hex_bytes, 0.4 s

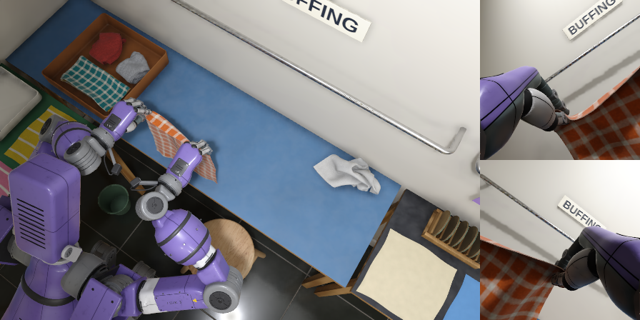R -99 991 412, 40 71 58, 40 -70 58, 0, tips 15 40 125, 22 51 126, 5 50 126, -13 47 121. L -260 991 522, 40 71 58, -40 71 -58, 0, tips 16 -40 125, 22 -51 126, 5 -44 124, -12 -47 122. Base. Camera 2126, 1 93 35, 100 -1 0

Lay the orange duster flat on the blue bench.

800800800800800800FFF800800800800800800800800800800800800800800800800800800FFF8008008008008008008008008008008008008AE94E801
